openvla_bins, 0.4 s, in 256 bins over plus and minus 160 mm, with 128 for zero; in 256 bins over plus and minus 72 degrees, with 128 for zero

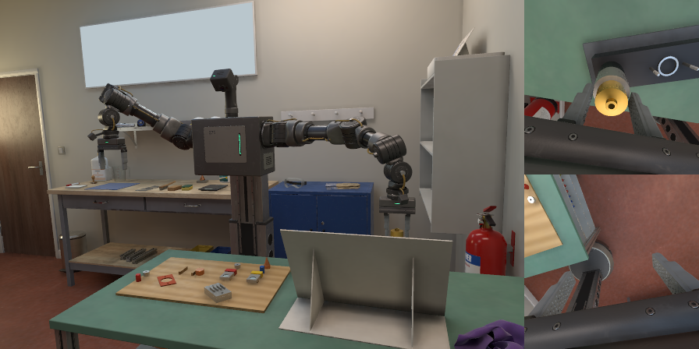R -629 -33 1645, 4 99 14, -92 -2 39, 110. L 446 196 1287, 4 99 14, -94 -1 35, 50. Base. Camera 557, -4 -99 -14

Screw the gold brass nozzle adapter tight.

128 128 128 128 128 128 255 128 128 128 124 40 116 116 128 128 128
